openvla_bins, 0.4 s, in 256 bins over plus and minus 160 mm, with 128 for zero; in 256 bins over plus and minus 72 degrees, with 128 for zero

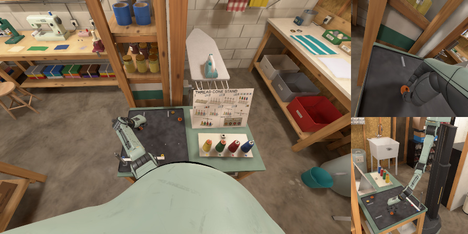R -266 75 1055, 2 56 83, 54 -70 46, 7, tips 20 37 149, 21 73 151, 8 53 90, -14 48 80. Base. Head 12 54. Camera 1747, 0 -58 -81

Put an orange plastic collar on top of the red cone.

128 130 131 128 128 128 0 129 134 126 129 119 125 128 127 125 128 128 125 128 128 128 128 128
